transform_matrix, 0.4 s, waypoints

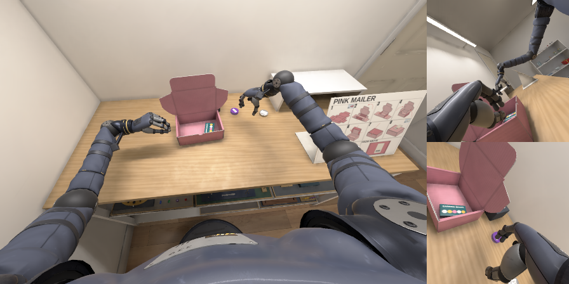R 637 -282 923, 0 1 -100, 87 50 1, 63, tips 15 8 124, 23 86 125, 7 86 125, -10 40 66, -22 39 60. L 570 122 920, 1 -79 -62, -1 62 -79, 5, tips 15 -36 125, 23 -57 125, 6 -57 126, -10 -40 66, -21 -39 60. Base. Head -10 55. Camera 121 -13 1412, 57 -10 -81, -18 -98 0
right matrix: -0.498 0.867 0.003 0.637 0.867 0.498 0.006 -0.282 0.004 0.005 -1.000 0.923; gripper: 0.063; thumb: 0.015 0.008 0.124; index: 0.023 0.086 0.125; middle: 0.007 0.086 0.125; ring: -0.010 0.040 0.066; little: -0.022 0.039 0.060
left matrix: -1.000 -0.011 0.013 0.570 -0.017 0.619 -0.785 0.122 0.000 -0.786 -0.619 0.920; gripper: 0.005; thumb: 0.015 -0.036 0.125; index: 0.023 -0.057 0.125; middle: 0.006 -0.057 0.126; ring: -0.010 -0.040 0.066; little: -0.021 -0.039 0.060
base: 0.000 0.000 0.000
head: -0.176 0.951

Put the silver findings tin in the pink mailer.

right matrix: -0.053 0.999 0.004 0.671 0.999 0.053 -0.001 -0.370 -0.001 0.004 -1.000 0.919; thumb: 0.015 0.007 0.125; ring: -0.010 0.041 0.066; little: -0.021 0.039 0.059
left matrix: -1.000 -0.011 0.013 0.570 -0.017 0.619 -0.785 0.122 0.000 -0.785 -0.619 0.920; thumb: 0.015 -0.037 0.124; index: 0.024 -0.057 0.126; middle: 0.006 -0.057 0.125
